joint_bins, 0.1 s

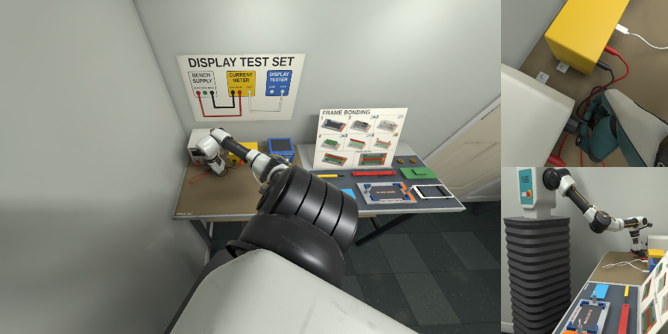R joints 15 41 73 -150 84 -33, 468 -458 26, 64 8 -76, -67 -42 -61, 1, tips 18 36 106, 18 57 108, 6 46 62, -10 43 56, -22 42 51. Torso joints 455. Base. Head -62 51. Camera 26 -72 700, 30 -56 -77, -88 -47 0

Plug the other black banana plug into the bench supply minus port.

128 128 128 128 128 128 0 128 129 127 128 126 127 128 128 128 128 128 128 128 128 128 128 128 128 128 128 128
